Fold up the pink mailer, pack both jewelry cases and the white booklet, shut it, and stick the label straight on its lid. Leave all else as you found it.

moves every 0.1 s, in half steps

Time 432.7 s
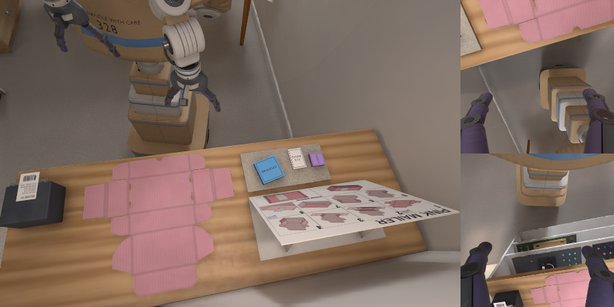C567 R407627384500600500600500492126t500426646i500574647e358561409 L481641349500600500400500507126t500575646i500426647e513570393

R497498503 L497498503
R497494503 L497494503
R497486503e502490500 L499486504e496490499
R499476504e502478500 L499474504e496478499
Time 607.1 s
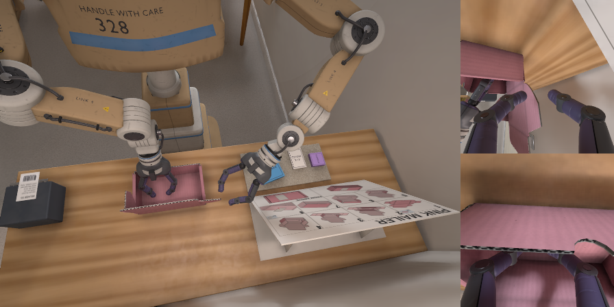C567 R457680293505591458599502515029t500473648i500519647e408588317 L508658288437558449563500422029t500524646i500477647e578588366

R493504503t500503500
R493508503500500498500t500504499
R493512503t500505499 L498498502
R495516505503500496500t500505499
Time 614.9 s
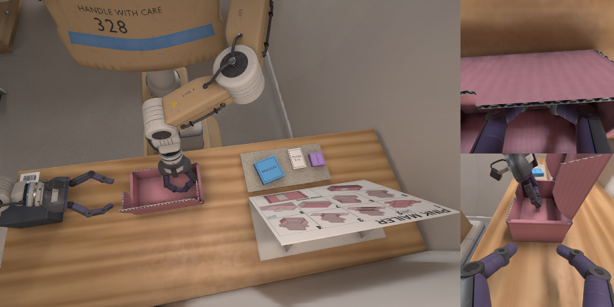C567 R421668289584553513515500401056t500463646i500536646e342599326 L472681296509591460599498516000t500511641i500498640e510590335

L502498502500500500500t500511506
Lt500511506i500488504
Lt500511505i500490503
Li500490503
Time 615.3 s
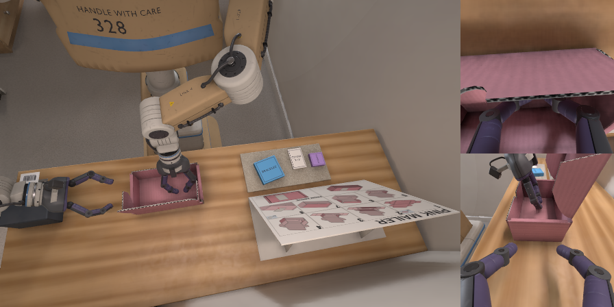C567 R421668289584553513515500401056t500463646i500536646e342599326 L472680296509591460599497516014t500516646i500485645e510589334

Lt500510504
L506508503i500492502
R504496503 L505512505500500502500t500510503
R502498502 L502498502500500500500i500494502
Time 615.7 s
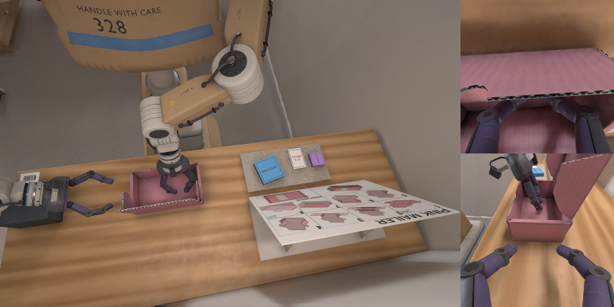C567 R421668289584553513515500401056t500463646i500536646e342599326 L472680296509591459599498517019t500517647i500482646e510589334

Lt500510502
Li500496502
Lt500503500i500498501
Lt500500499i500499501
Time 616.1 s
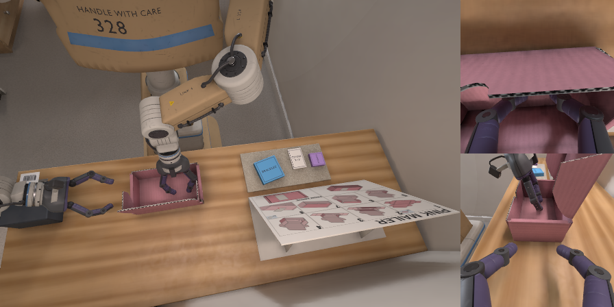C567 R421668289584553513516500401056t500463646i500536646e341599326 L472680296509591460599497517031t500526648i500479647e510589334

L504502503t500497499
R502496502 L503506505t500494499i500500501
R504496503 L505510505500500502500t500494499i500500501
L507514507t500495499i500500501
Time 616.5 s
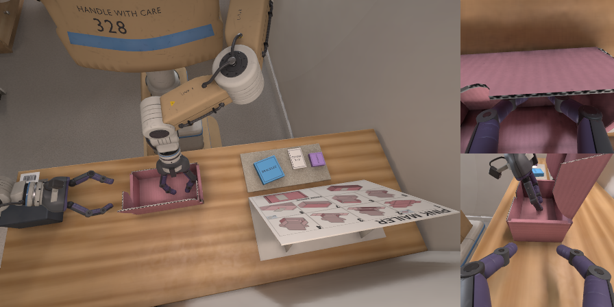C567 R421668289584553513515500401056t500463646i500536646e341599326 L471680296508591459599498517026t500522647i500480647e511589334

R506496503 L507518507502502502500t500496499i500501501
R506496503 L507522509t500496499
R506498503 L507526509504500503500t500496499i500503501
Lt500495498
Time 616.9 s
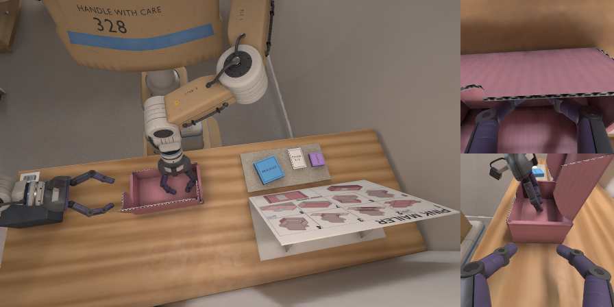C567 R422668289584553513516500401056t500463646i500536646e342599326 L472680296507591458599500516026t500521646i500478647e513589334

R504498501 Li500504500
Li500505500
L506524511t500495499
R502496502 Li500505501
Rt500496500i500504500 Li500506501
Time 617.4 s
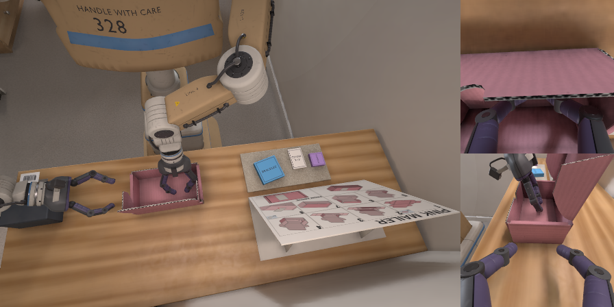C567 R422668289584553513516500401056t500463646i500536646e342599326 L472680296506591458599501516024t500520645i500479646e513589334

R508502501t500485500i500516500 Lt500494500i500507501
R516512498t500473500i500527500
R524516500t500466499i500535499 Li500507500
R528514502t500475498i500529497 Li500508500
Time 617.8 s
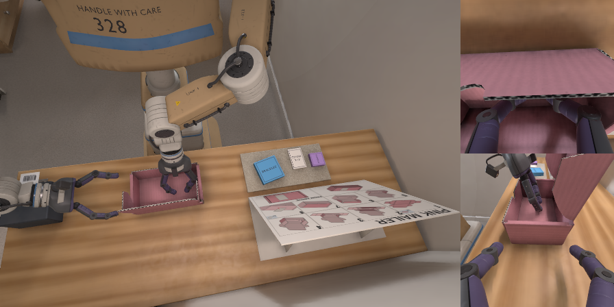C567 R425670289584553513516500401109t500436646i500562647e345601325 L472680296506591458599501516023t500519646i500479647e513589334

R533512507t500486498 Li500509499
R539510508t500493498
R547508509 Li500510499
R553506510
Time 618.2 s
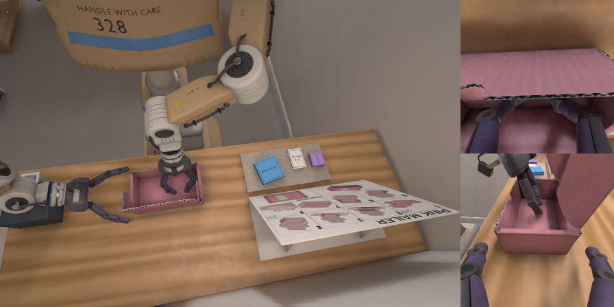C567 R433673290584553513516500401126t500420644i500578644e349604324 L472680296506591458599501516023t500519646i500479647e513589334

R553504508t500501500 Li500511499
R547502507t500501500
R537502508 Li500512498
R525500506 Li500512498
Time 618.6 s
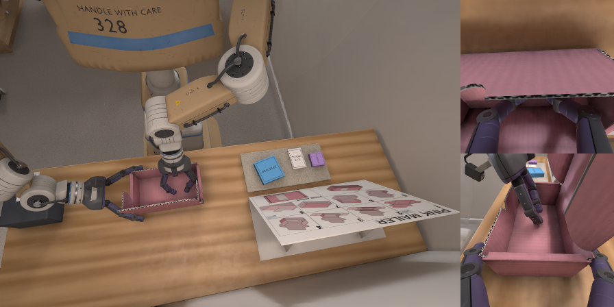C567 R442674292584553513516500401126t500420643i500579644e354607323 L472680296506591458599501516023t500519646i500479647e513589334

R516498504 Lt500494499i500513498
Li500513497
R510496503
Rt500503501i500497501 Lt500495499
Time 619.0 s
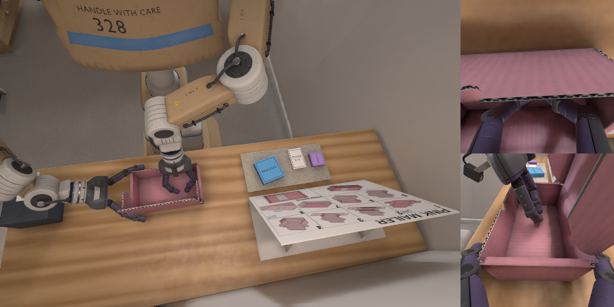C567 R443674292584553513516500401126t500418642i500581643e355607322 L472680296508591458599499516010t500516645i500489645e513589334

Rt500504502 Li500498500
Rt500506503i500495502 Lt500499500i500492502
Rt500514506i500482507 Li500491502
R506494501t500522508i500469509 L498522510503502507500t500500501i500491502
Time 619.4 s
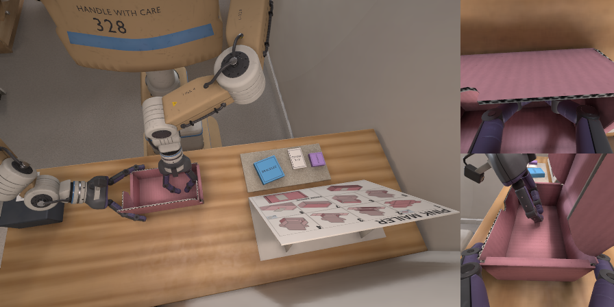C567 R443674292584553514516500401126t500420643i500579643e355607322 L473680296509591459599498517010t500515645i500489645e511589334

R506494501t500526508i500461509 Lt500501501i500491502
Rt500522506 Li500490503
Rt500523505i500469505 Lt500502502i500490503
Rt500521505 Li500490503
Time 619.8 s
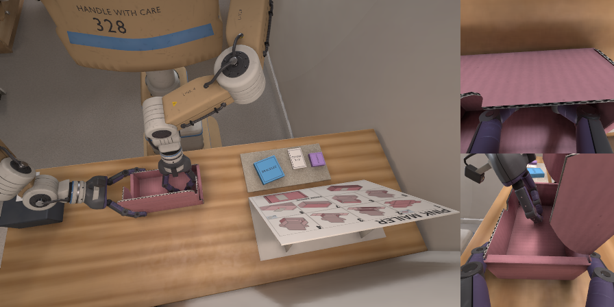C567 R443674292584553513516500401118t500432647i500566648e354607323 L473680296509591459599498516013t500516645i500486645e512589334

Lt500503502i500489503
Li500489504
Lt500504502i500489504
Li500488504
Lt500505502i500487504
R510498502 L500514510
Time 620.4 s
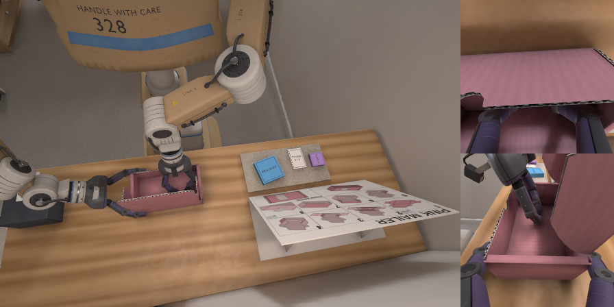C567 R443674292584553513515500401119t500431647i500567647e354607323 L472680296508591459599498516015t500516645i500485645e512589334

R510500502 L500502510t500506503i500486505
R508504501500498502500 L500470512i500486504
R506506503 L500434514
Rt500522502i500465502 L497408518t500499499i500501499e505426491
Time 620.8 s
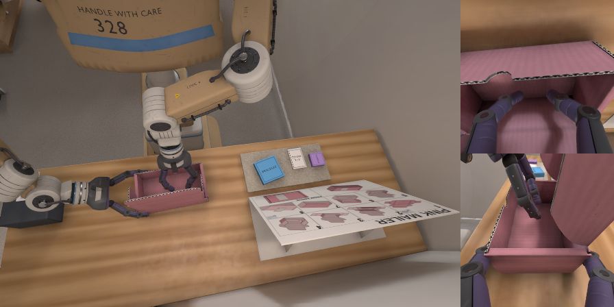C567 R444675291584553513516500401114t500435648i500565648e355607322 L472672298506591460599500516033t500522648i500472649e514585334

L495406530t500497499i500508498e489402494
L495416536t500497499i500509498e484402502
L498432538i500506498e483414507
L500458528t500499499e487442508
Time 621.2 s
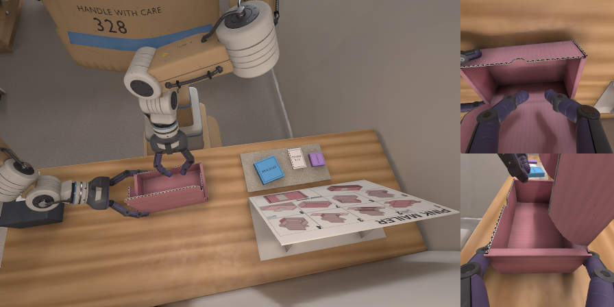C567 R444675292584553513516499401111t500437648i500564648e355607322 L471656304506591459599501516021t500519647i500481647e512566334

Le495480503
Li500501500
hold
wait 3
L503498505
